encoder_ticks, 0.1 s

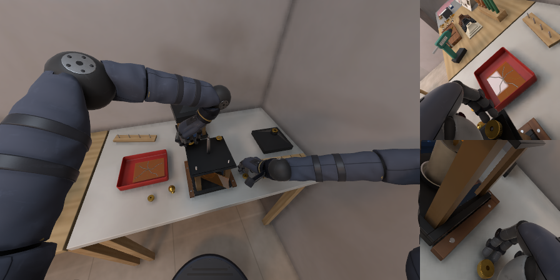R joints 89 52 -123 120 27 -42 73, 479 -163 16, 4 -1 -100, 89 46 3, 34, tips 15 22 125, 24 71 125, 6 71 125, -10 40 66, -21 39 59. L joints 111 3 -121 77 107 -103 163, 531 78 181, 1 0 -100, 15 -99 0, 30, tips 15 -24 124, 24 -69 125, 6 -69 125, -10 -42 62, -22 -40 56. Torso joints 696. Base. Head 0 45. Camera 132 0 590, 71 0 -70, 0 -100 0
3058,2639,652,3409,2358,1571,2882,34,15,22,125,24,71,125,6,71,125,-10,40,66,-21,39,59,3309,2080,671,2928,3269,877,3897,30,15,-24,124,24,-69,125,6,-69,125,-10,-42,62,-22,-40,56,696,0,0,2048,2049,2558

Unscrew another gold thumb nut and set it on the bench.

3052,2639,652,3406,2352,1573,2885,35,16,21,124,24,72,125,6,70,125,-10,40,66,-21,39,59,3342,2127,678,3078,3124,963,3724,30,15,-25,124,24,-69,125,6,-69,125,-10,-41,64,-22,-40,58,696,0,0,2048,2049,2558
